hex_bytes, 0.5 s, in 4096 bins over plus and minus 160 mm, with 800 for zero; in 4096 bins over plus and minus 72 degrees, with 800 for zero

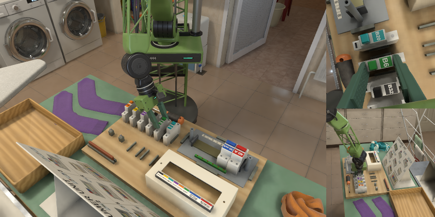R -21 640 647, 34 91 -25, -61 0 -79, 44. Base. Camera 720, -2 66 75, 100 3 0

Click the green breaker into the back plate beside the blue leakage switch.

86C7FD717800800800ABA800800800
